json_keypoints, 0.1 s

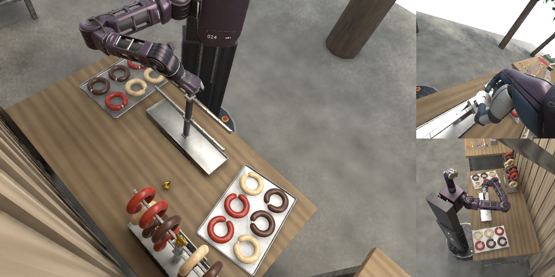R 355 -116 334, -19 6 -98, 31 95 0, 16, tips 13 16 91, 15 54 92, 6 37 55, -9 36 48, -18 35 44. Base. Camera 1025 -191 1158, -49 13 -86, 5 99 12
{"arm": {"points": [377.4, -122.7, 451.5, 349.0, -132.9, 334.0, 360.4, -98.3, 333.8], "thumb": [13.0, 16.4, 90.7], "index": [14.7, 53.9, 92.1], "middle": [5.5, 36.9, 54.7], "ring": [-8.5, 35.5, 47.9], "little": [-18.3, 35.0, 43.7]}, "base": [0.0, 0.0, 0.000]}

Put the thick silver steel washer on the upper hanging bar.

{"arm": {"points": [381.4, -120.4, 438.7, 350.5, -123.2, 322.3, 357.1, -102.5, 322.0], "thumb": [13.4, 18.3, 90.1], "index": [15.1, 48.9, 90.0], "middle": [5.5, 36.9, 54.6], "ring": [-8.8, 34.9, 48.3], "little": [-18.0, 35.1, 43.6]}}
